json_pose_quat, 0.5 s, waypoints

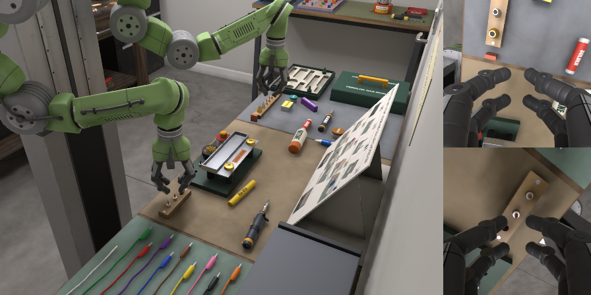R 305 -52 914, 0 0 -100, -80 -59 1, 20, tips 19 -18 147, 18 18 146, -18 18 146, -18 -18 146. L 361 439 994, 0 0 -100, 97 23 0, 14, tips 18 15 147, 18 -15 147, -18 -15 147, -18 15 147. Base. Camera 791 -670 1551, -41 72 -56, 87 49 1
{"right": {"position": [0.305, -0.052, 0.914], "rotation": [0.003, 0.893, -0.451, -0.001], "gripper": 0.020, "thumb": [0.019, -0.018, 0.147], "index": [0.018, 0.018, 0.146], "middle": [-0.018, 0.018, 0.146], "ring": [-0.018, -0.018, 0.146]}, "left": {"position": [0.361, 0.439, 0.994], "rotation": [0.001, 0.621, 0.784, 0.000], "gripper": 0.014, "thumb": [0.018, 0.015, 0.147], "index": [0.018, -0.015, 0.147], "middle": [-0.018, -0.015, 0.147], "ring": [-0.018, 0.015, 0.147]}, "base": [0.000, 0.000, 0.000]}

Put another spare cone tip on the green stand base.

{"right": {"position": [0.304, -0.051, 0.887], "rotation": [0.002, 0.892, -0.451, -0.001]}, "left": {"position": [0.361, 0.439, 0.995], "gripper": 0.015, "index": [0.018, -0.016, 0.147]}}
